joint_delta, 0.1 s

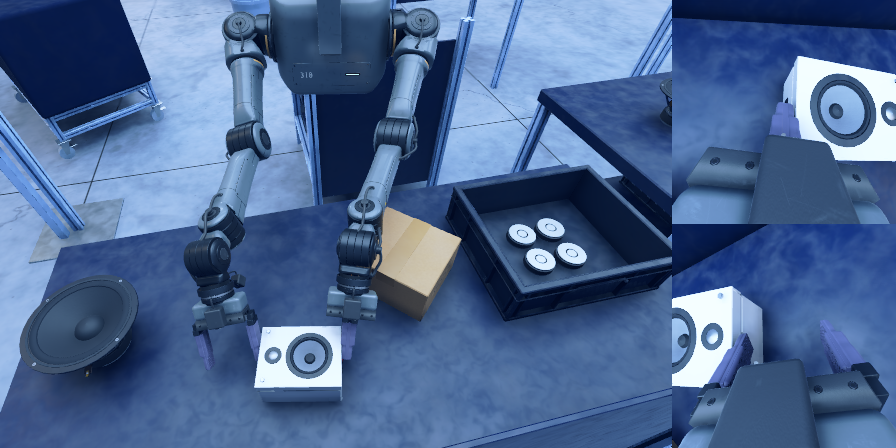R joints 59 -8 18 37 3 -56 -16, 837 -188 60, 63 20 -75, 12 -98 -16, 91. L joints 59 -13 -13 34 4 -49 13, 828 38 67, 70 -11 -71, -7 -99 9, 0. Torso joints 248. Base. Camera 1151 37 788, -68 -2 -73, -1 100 -2

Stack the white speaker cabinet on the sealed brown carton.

R512497510470487515498503 L515489506465492525500500 T524 B500500500
